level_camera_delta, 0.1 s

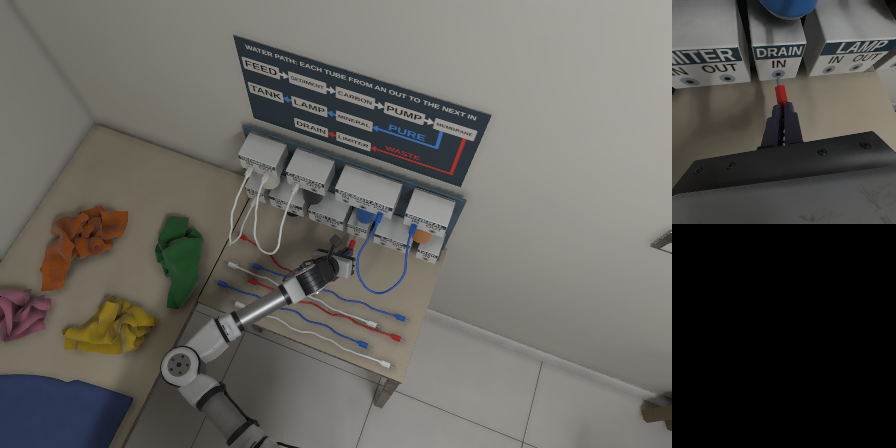R 23 1453 555, 43 68 59, 90 -25 -36, 4. Base. Camera 1535, -1 91 40, 100 1 0

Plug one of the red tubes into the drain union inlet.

R503500509500500500496 B500500500
